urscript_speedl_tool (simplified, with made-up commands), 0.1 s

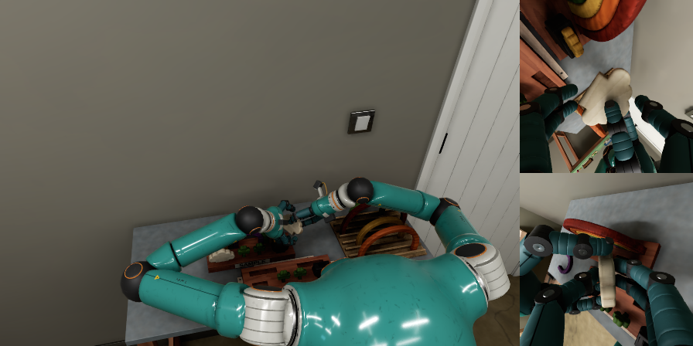R 102 853 821, -72 67 15, 64 57 52, 11, tips 0 -14 144, 12 14 147, -12 14 146. L 90 858 815, 52 65 56, 5 -67 74, 72, tips 0 45 146, 12 -44 147, -12 -45 147. Base. Camera 1016, 0 63 78, 100 1 0

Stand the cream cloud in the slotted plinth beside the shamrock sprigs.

right: speedl(in_tool([0.000, 0.000, 0.000, 0.00, 0.00, 0.00]), a=5)
right: rq_move(255)
right: set_thumb([0.000, 0.000, 0.000])
right: set_index([0.000, 0.000, 0.000])
right: set_middle([0.000, 0.000, 0.000])
left: speedl(in_tool([0.000, 0.000, 0.000, 0.00, 0.00, 0.00]), a=5)
left: rq_move(102)
left: set_thumb([0.000, 0.000, 0.000])
left: set_index([0.000, 0.000, 0.000])
left: set_middle([0.000, 0.000, 0.000])
set_base([0.000, 0.000, 0.00])
